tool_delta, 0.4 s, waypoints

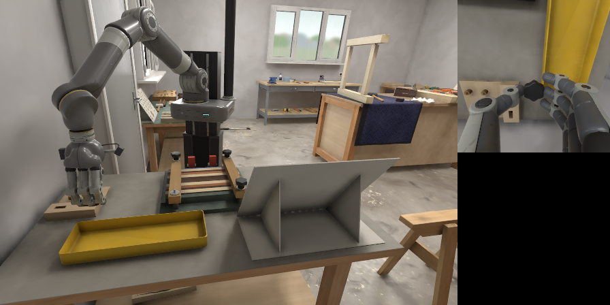R -401 401 622, 0 100 -4, 18 -4 -98, 34, tips 0 -29 176, 30 25 178, 0 28 178, -30 25 178. Base. Camera 1353, 1 37 93, 100 -3 0

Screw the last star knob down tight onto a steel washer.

R602487473500500501484t500509498i500498499m500493498r500498500 B500500500
